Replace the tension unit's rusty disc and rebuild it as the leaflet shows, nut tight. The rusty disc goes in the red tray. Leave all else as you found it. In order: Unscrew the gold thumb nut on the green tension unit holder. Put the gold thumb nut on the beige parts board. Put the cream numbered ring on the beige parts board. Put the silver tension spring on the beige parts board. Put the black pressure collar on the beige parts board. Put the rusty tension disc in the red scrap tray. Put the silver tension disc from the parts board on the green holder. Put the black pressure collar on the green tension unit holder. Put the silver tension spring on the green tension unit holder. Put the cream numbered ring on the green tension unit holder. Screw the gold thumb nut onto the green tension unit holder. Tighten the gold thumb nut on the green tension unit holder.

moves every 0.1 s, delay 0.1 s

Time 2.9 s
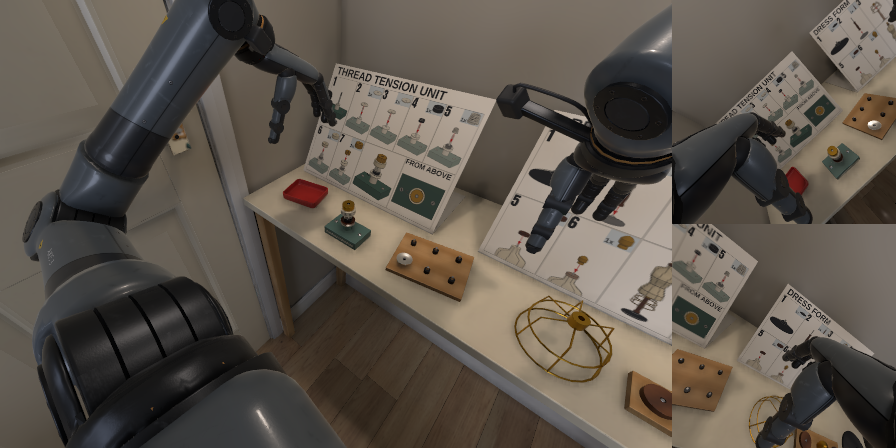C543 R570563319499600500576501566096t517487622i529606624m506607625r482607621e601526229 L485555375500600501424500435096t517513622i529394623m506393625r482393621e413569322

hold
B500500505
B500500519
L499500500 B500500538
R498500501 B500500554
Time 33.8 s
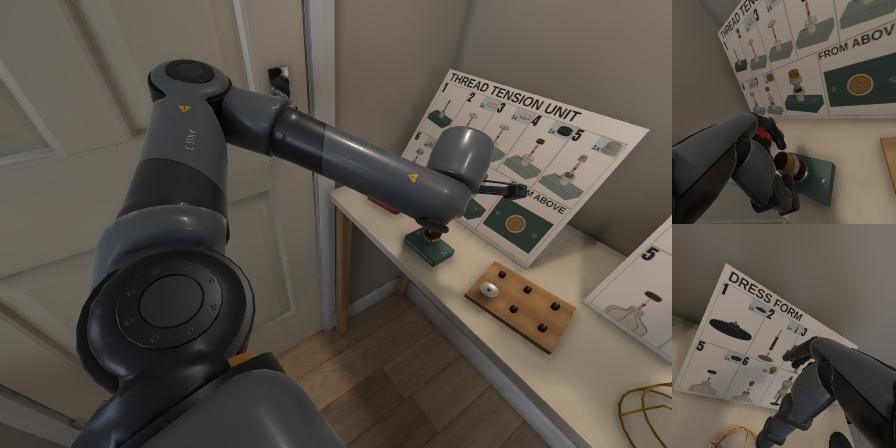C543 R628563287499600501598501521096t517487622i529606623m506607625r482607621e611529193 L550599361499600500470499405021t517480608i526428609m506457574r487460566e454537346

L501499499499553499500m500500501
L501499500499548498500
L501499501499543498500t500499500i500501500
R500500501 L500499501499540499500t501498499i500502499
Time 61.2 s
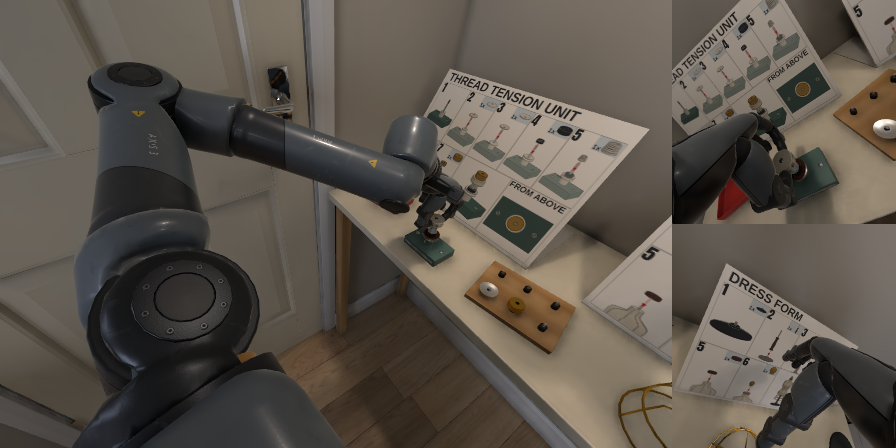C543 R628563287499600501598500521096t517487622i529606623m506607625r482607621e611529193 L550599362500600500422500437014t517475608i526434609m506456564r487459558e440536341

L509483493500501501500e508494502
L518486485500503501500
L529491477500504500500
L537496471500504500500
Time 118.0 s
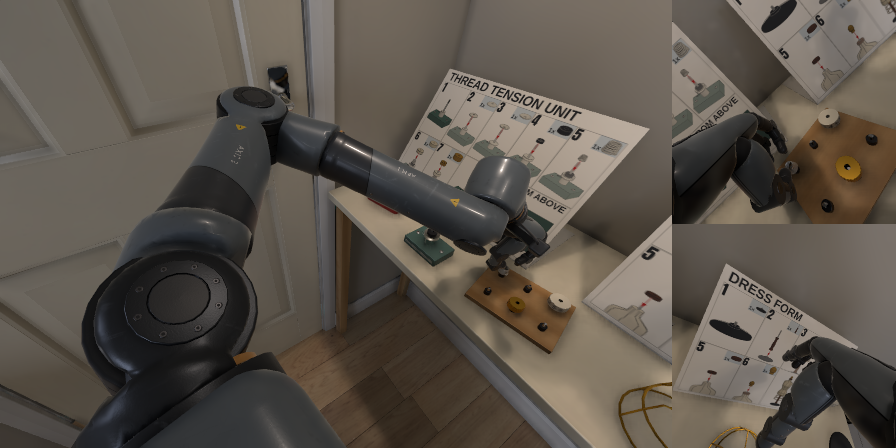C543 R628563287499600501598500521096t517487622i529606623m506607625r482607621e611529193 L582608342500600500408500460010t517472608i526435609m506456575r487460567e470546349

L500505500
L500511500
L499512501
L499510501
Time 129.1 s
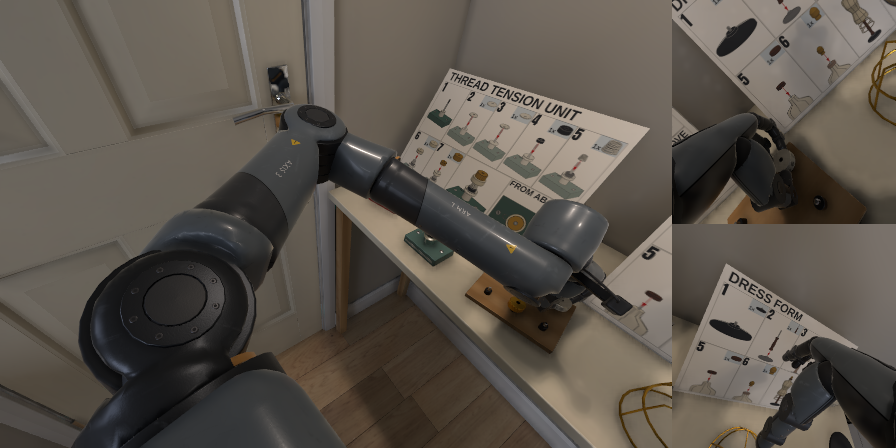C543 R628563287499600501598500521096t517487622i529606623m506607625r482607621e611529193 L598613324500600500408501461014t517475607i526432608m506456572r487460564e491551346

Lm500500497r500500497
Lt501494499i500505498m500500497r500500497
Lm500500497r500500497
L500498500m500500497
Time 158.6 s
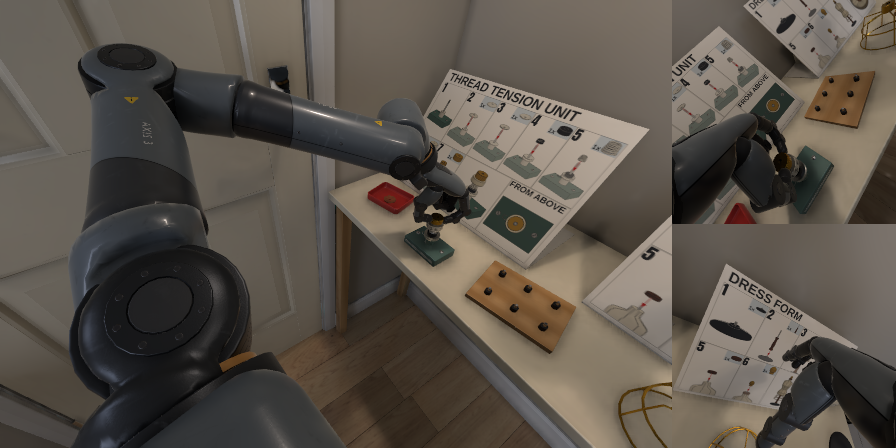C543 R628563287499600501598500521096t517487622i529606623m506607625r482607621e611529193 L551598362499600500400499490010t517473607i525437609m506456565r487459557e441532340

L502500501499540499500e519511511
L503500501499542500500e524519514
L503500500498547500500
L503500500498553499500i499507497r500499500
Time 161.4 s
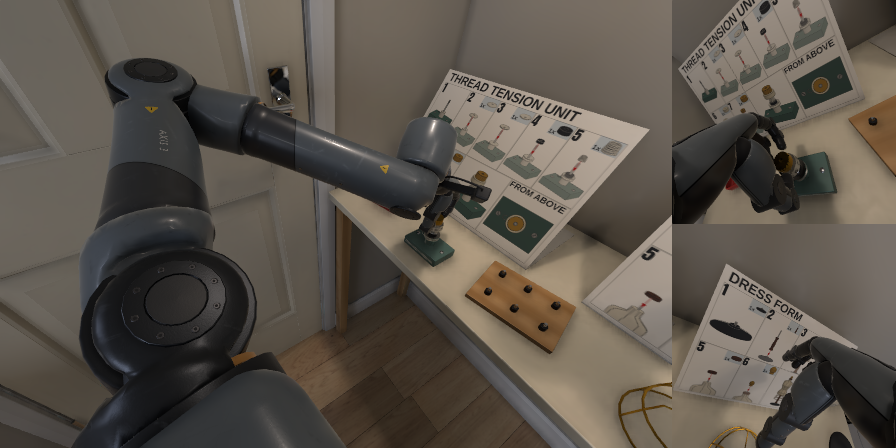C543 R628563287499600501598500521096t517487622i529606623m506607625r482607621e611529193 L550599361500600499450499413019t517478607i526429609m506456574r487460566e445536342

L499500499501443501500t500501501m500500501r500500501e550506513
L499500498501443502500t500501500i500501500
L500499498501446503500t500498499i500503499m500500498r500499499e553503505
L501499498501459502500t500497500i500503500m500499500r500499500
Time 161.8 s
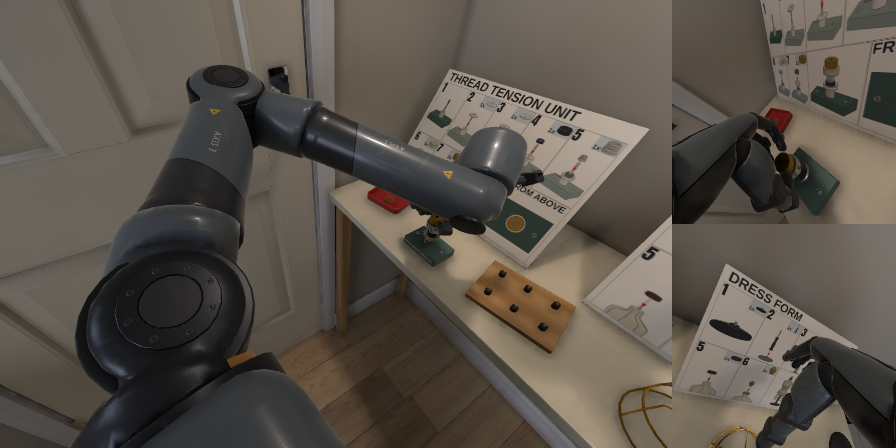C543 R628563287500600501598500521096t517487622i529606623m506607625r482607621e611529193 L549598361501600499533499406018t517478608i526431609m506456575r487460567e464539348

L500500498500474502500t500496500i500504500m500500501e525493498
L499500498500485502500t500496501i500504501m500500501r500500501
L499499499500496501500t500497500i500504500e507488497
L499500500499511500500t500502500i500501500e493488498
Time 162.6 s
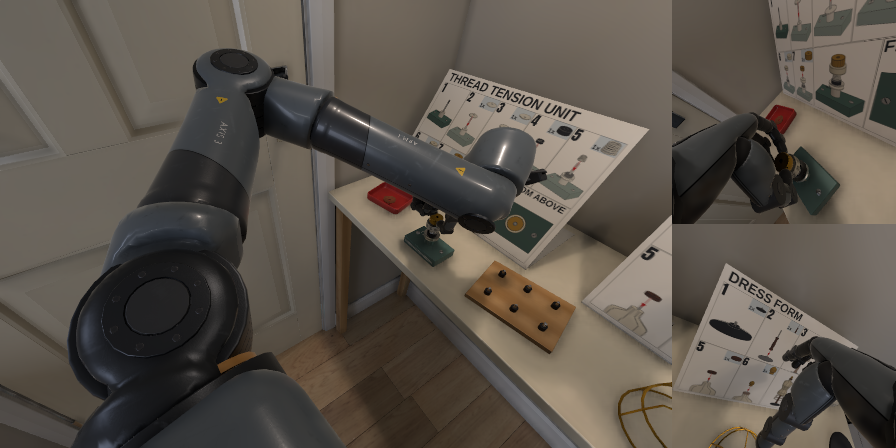C543 R628563287499600501598501521096t517487622i529606623m506607625r482607621e611529193 L549599361500600499520499402011t518473607i525437608m506456573r487459565e468534347

L501500501500558499500t500494498i499507498m500500497r500500497
L501499500499559499500m500500497r500500497
L501500500499556499500m500500497r500500497
L501500500499549498500m500500497r500500497
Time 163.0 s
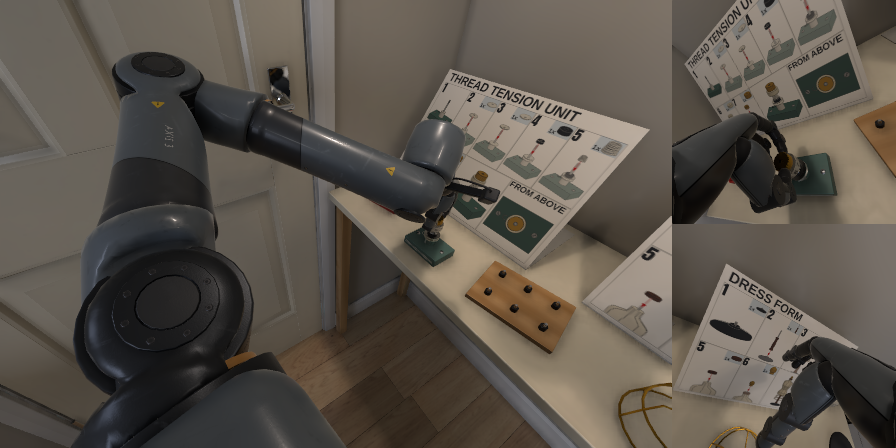C543 R628563287499600501598501521096t517487622i529606623m506607625r482607621e611529193 L550599361498600500438499421010t517472607i525437609m506456570r487459562e447534343

L501500500499544498500
L501500501499541499500m500500497r500499497
L501500501499539500500
L501500501499538500500m500500497e512496504
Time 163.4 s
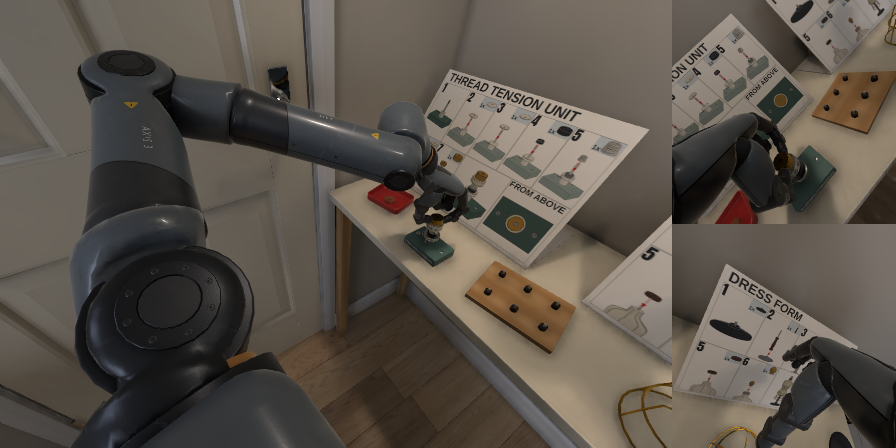C543 R628563287499600501598500521096t517487622i529606623m506607625r482607621e611529193 L550599362499600500403499477010t517472607i525437609m506456566r487459558e440533340

L502500501499539500500m500499498r500499499
L502500500499541499500e521508511
L502500500499542499500
L502500500499547500500
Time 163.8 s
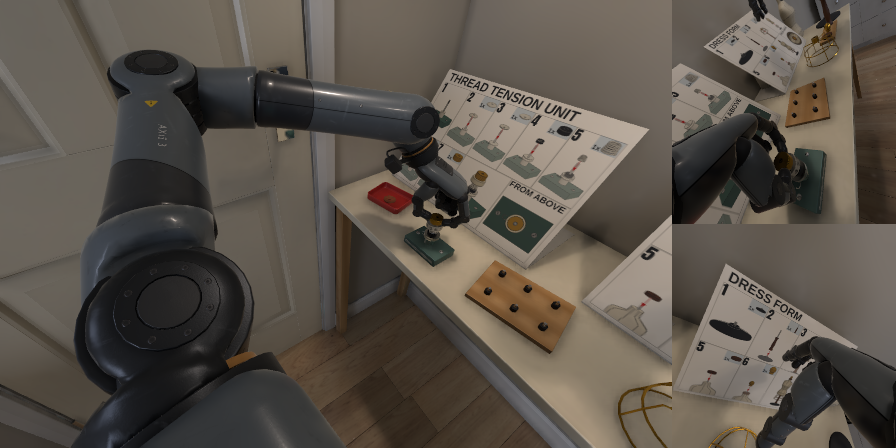C543 R628563287499600501598500521096t517487622i529606623m506607625r482607621e611529193 L551599362500600501407499535010t517472607i525437609m506455564r486458557e447534343

L502500499499554500500i499506497
L502499499498549500500t501498500i500503499
L502499499498537500500t500501500i500500499e537509506
L501499499499522501500i500499500
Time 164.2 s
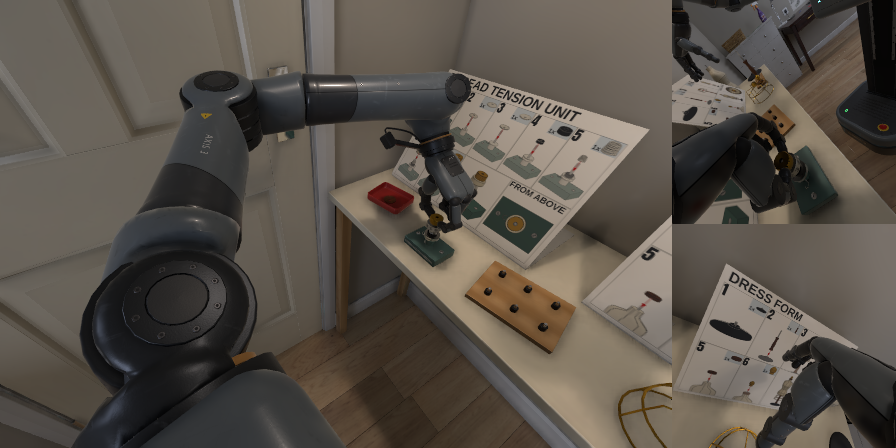C543 R628563287499600501598500521096t517487622i529606623m506607625r482607621e611529193 L551599361501600500453500588011t518473608i525436609m506455564r486457557e462540348

L501500500500509501500t499502500i500499500
Lt499502500i500498500
Lt499504501i500497500
L500500500500499501500t500501500i500499500
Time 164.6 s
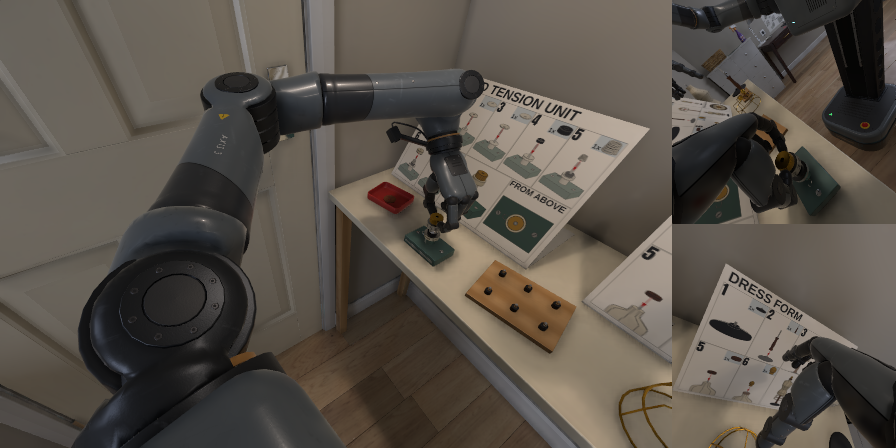C543 R628563287499600501598500521096t517487622i529606623m506607625r482607621e611529193 L552598361500600500466500594014t517475608i526434609m506455564r486457557e468541348

L500500500500491501500t500505500i500494500m500501503r500501503
L500500500500479500500t501503499m500500506r500502506
L499500500501464500500m500500506r500502507
L498500501501451501500m500500506r500501506e457485490
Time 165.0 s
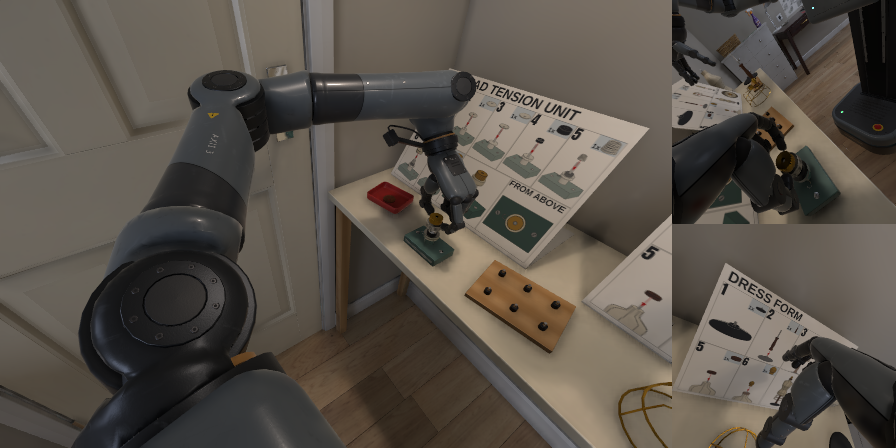C543 R628563287499600501598501521096t517487622i529606623m506607625r482607621e611529193 L552599361499600500446500584021t517479607i526429609m506456568r487459561e465540348

L498499501500448500500m500500505r500500504
L498499500500451500500m500501504
L498500500501454500500
L499500500501458500500r500500501
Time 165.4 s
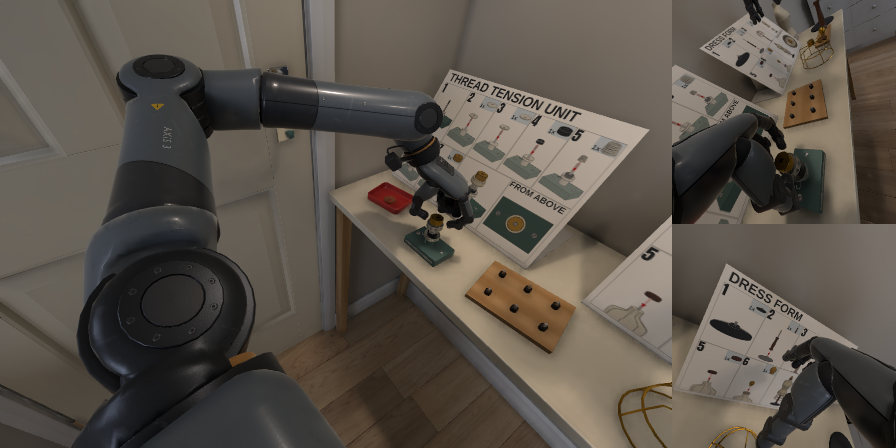C543 R628563287499600501598501521096t517487622i529606623m506607625r482607621e611529193 L551599362498600500403498524021t517480607i526428609m506456574r487460566e448535343

L499500499501461499500m500500501
L500499499501462499500
L499499499501461500500
L499500499501459500500
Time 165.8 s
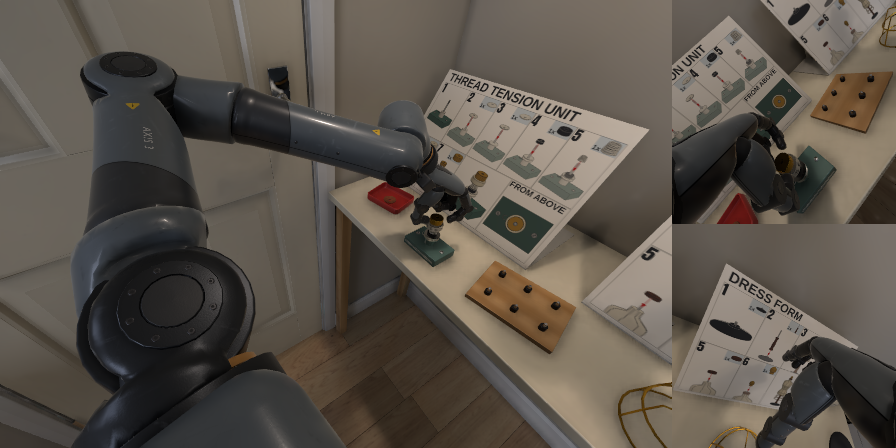C543 R628563287499600501598501521096t517487622i529606623m506607625r482607621e611529193 L551599362499600499406499466021t517480607i526428609m506457575r487460567e441534340

L499501499501456500500i500501499e512503506
L499500499501450501500t500497500i500503499m500500499r500500499
L499499500501444501500i500503500m500499500r500501500e536503514
L499500500502442501500t500498500i500502500r500500499
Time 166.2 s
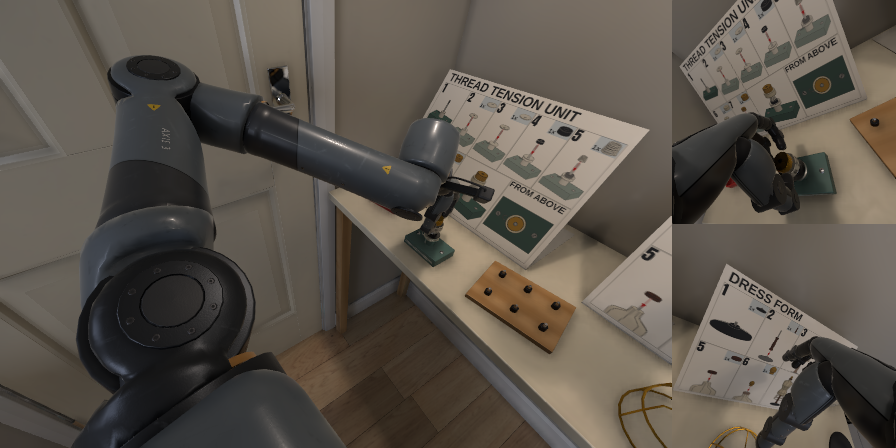C543 R628563287499600501598500521096t517487622i529606623m506607625r482607621e611529193 L550599361500600498452498412019t517478607i526430608m506456575r487460566e446535342

L499500499502442502500t500501500r500500501
L499500498501442502500t500501500i500501500e554504509
L499500498501448502500t500498500i500503499m500501498r500500499
L500499498501461502500i500503500m500501500r500500499e535502501
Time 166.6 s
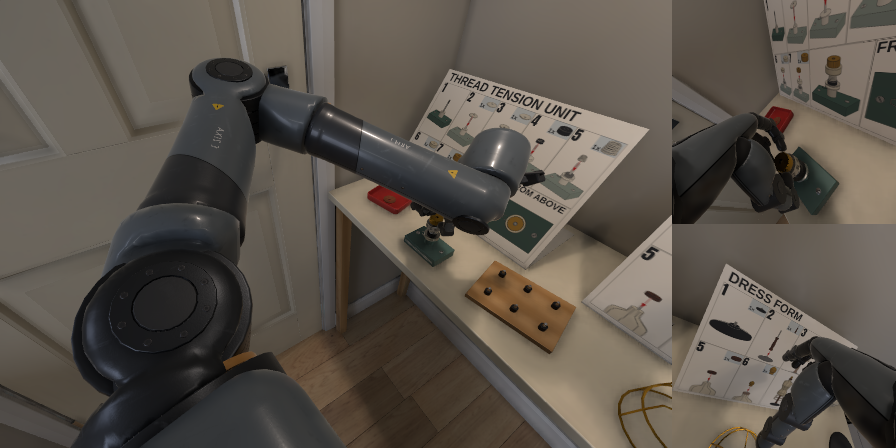C543 R628563287499600501598500521096t517487622i529606623m506607625r482607621e611529193 L549599361501600499535499406018t517478607i526431609m506456575r487460567e466537347

L500500498500474502500t500492500i500504500r500500499e525495498
L500500499500486502500t500496500i500504501m500500501r500500501
L500499500500498501500t500499500i500504500e505493498
L499500501500513500500t500502500i500501500
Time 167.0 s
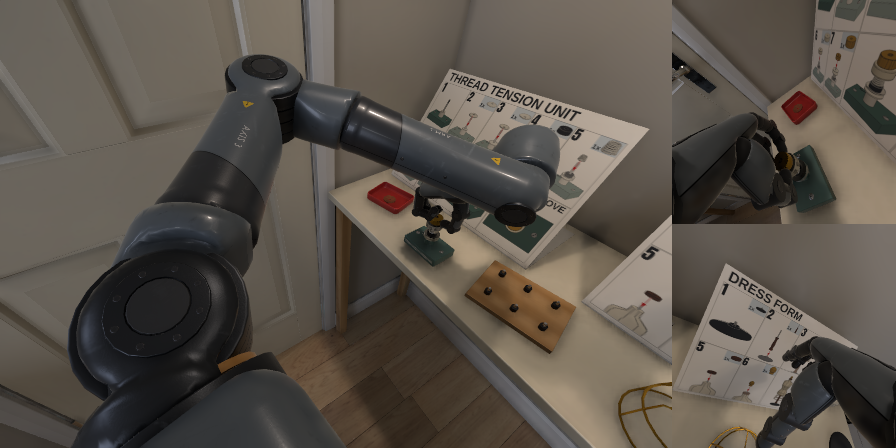C543 R628563287499600501598500521096t517487622i529606623m506607625r482607621e611529193 L550599360500600500564500423011t517473608i526435609m506456575r487460566e477536347

L499500501499529500500t501499499i500502499m500500499r500500499
L499500501499544500500t501495498i500504498m500500497r500500497
L500500501499554499500t501494498i500505497
L501500501499557498500t500495498m500500497r500500497
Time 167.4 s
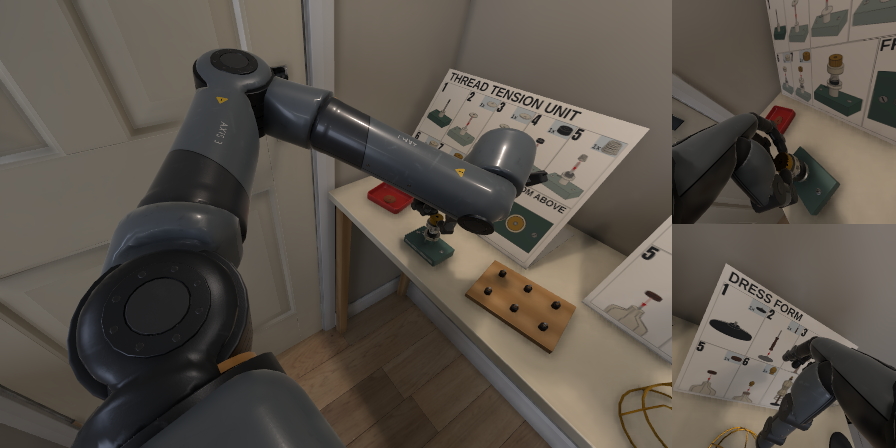C543 R628563287499600501598501521096t517487622i529606623m506607625r482607621e611529193 L550599361499600499519500402011t518473607i525437608m506456573r487460565e468534347

L501499501499558498500t500493498i499506498m500500497r500500497
L501499500499559499500m500500497r500500497
L501499500499556499500m500500497r500500497
L501500501499549498500t501494498m500500497r500500497
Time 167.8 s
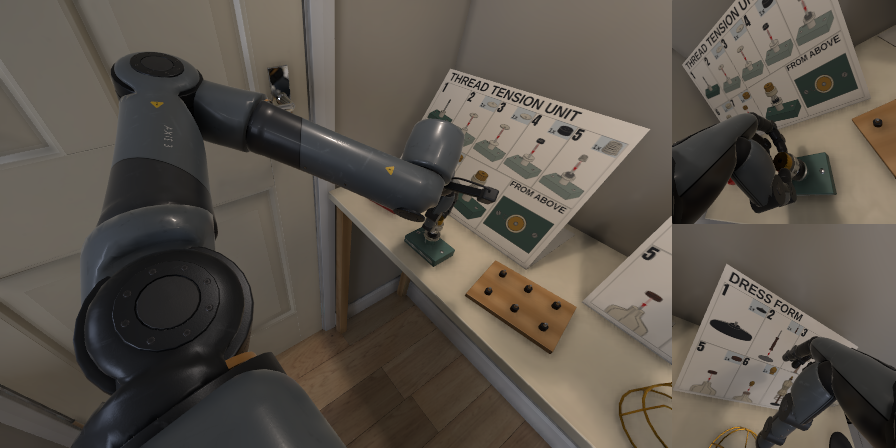C543 R628563287499600501598501521096t517487622i529606623m506607625r482607621e611529193 L550599361498600500437498423010t517472607i525436609m506456569r487460561e447534343

L502500501499543498500
L502500501499540499500m500500497r500499498
L502500501499539499500e505495501
L502500501499539499500
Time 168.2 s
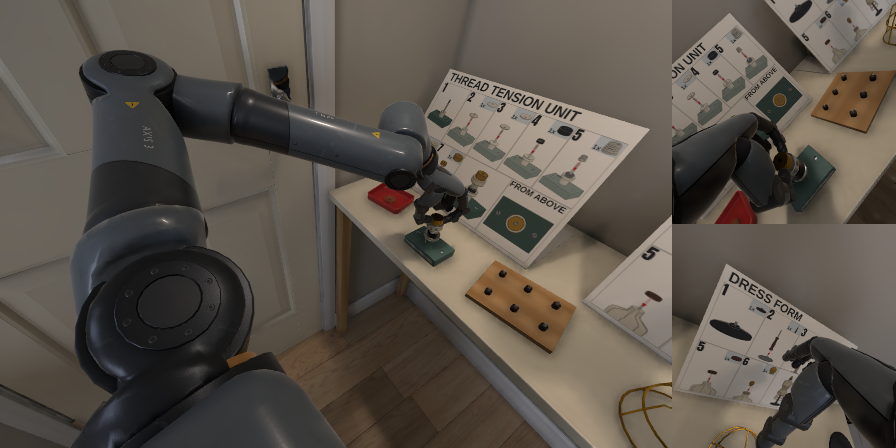C543 R628563287499600501598500521096t517487622i529606623m506607625r482607621e611529193 L550599362499600500403499478009t517472607i525437608m506456566r487459558e441533340

L502500501499539500500m500499498r500499499
L503500500499541499500e522511512
L503499500499543499500
L503499500498548500500
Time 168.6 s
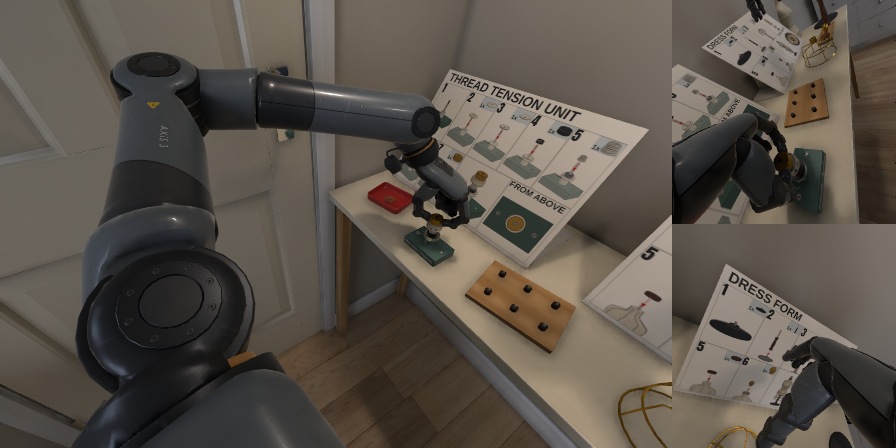C543 R628563287500600501598500521096t517487622i529606623m506607625r482607621e611529193 L551599362499600501407499537010t517472607i525437609m506455564r487458557e447534343

L503499499498553500500t501495498r500499499
L503499499498548499500t500498499i500503499
L502499499498536500500t500501500i500500499r500501500
L502499499499521500500i500499500r500501501
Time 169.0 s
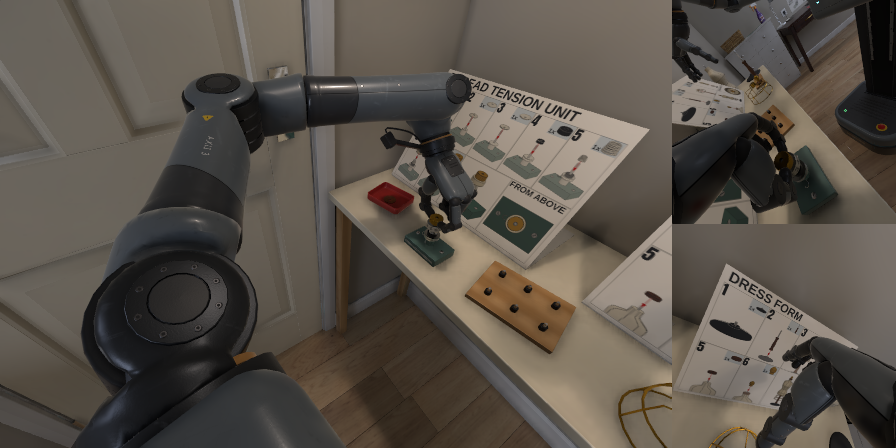C543 R628563287499600501598500521096t517487622i529606623m506607625r482607621e611529193 L551599361500600500454500589010t518472607i525436609m506455564r486457556e463541348

Lt499502500i500499500
Lt499503500i500498500
Lt499503500i500497499
Li500499500
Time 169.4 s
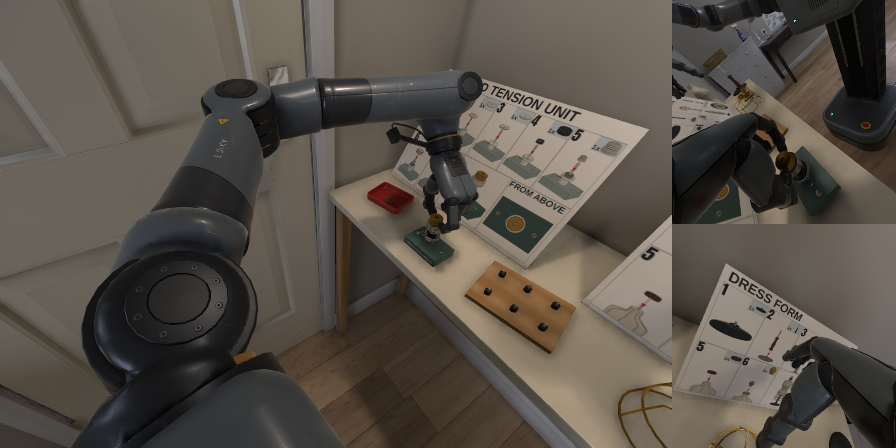C543 R628563287499600501598500521096t517487622i529606623m506607625r482607621e611529193 L552599361500600500465500594014t517475608i526434609m506455564r487458557e468543348

L500500500500491501500t500504500i500495500m500501504r500501503
L499500500500478501500m500501507r500501505
L498500500501462501500i500496500m500501507r500501505e466487494
L498499501501450500500i500498500m500500506r500501506
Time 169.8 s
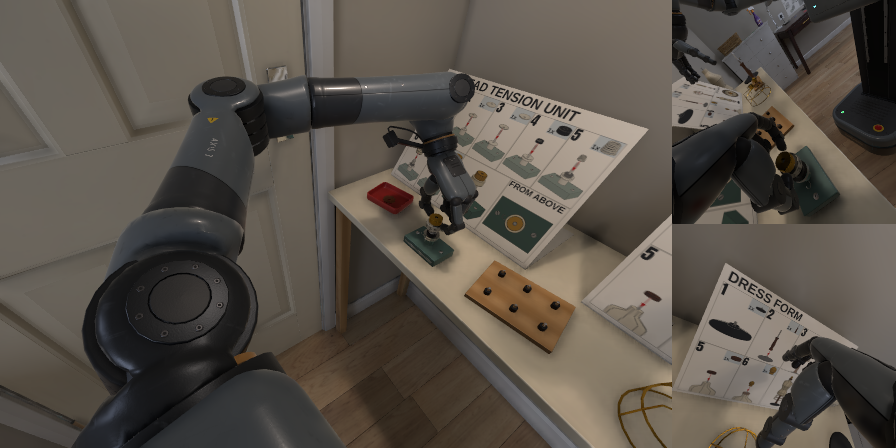C543 R628563287499600501598501521096t517487622i529606623m506607625r482607621e611529193 L552599361499600500444499583020t517479608i526429609m506456569r487459561e464542348

L498499501501448500500m500500504
L498500500501453500500m500500503r500500503
L499500500501456500500
L499500500501458499500
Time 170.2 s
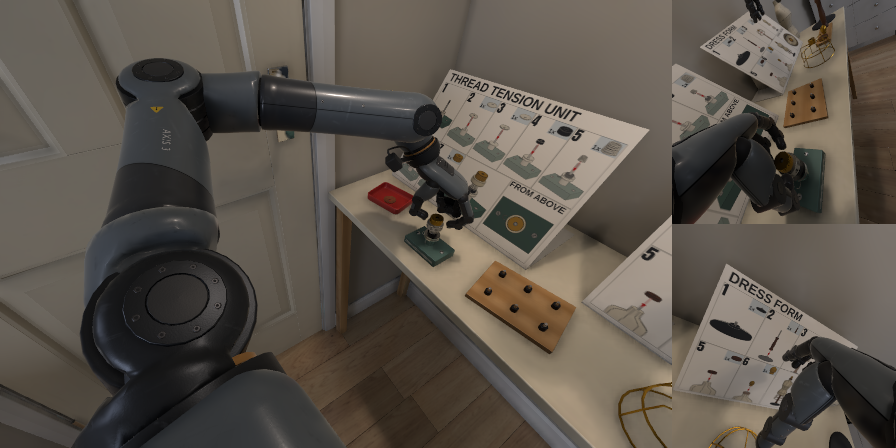C543 R628563287499600501598501521096t517487622i529606623m506607625r482607621e611529193 L551599362498600500403498523021t517480608i526428609m506457574r487460566e448536343

L500499499501460499500
L500499499501462499500
L499500499501461499500
L499501499501459500500e503500502
